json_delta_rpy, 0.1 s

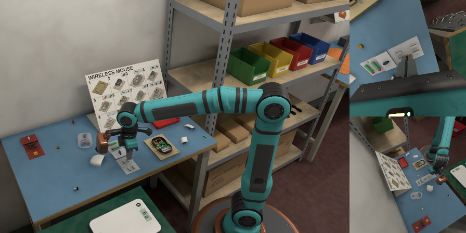R 587 206 860, 0 0 -100, -79 62 0, 5. Camera -23 1036 1829, 36 -73 -58, -87 -49 8

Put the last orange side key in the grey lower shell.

{"arm": {"position": {"x": -3.7, "y": -15.7, "z": -0.5}, "rotation": {"roll": -0.3, "pitch": -0.3, "yaw": 10.0}, "grip": 0.00}}
